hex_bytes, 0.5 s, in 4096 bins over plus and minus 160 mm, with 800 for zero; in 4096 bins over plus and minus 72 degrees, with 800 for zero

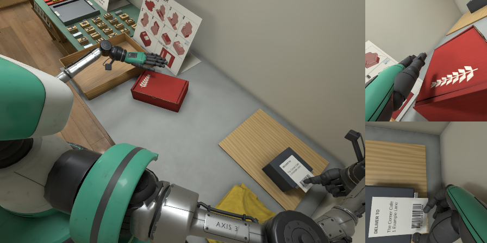R 472 629 157, -56 83 0, 83 56 7, 28, tips 15 13 125, 16 68 123, 7 44 74, -10 41 66, -21 39 59. L -140 679 696, 44 90 0, -90 44 0, 30, tips 55 -104 75, 26 -143 97, 5 -153 102, -18 -145 97, -40 -123 85. Base. Camera 734, 4 85 52, 100 -4 0

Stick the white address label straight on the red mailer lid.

7FE7AD79780992F9A97A4800800800800800800800800800800800800800800800800800800800800800B0C800800800800800800800800800800800800800800800800800800
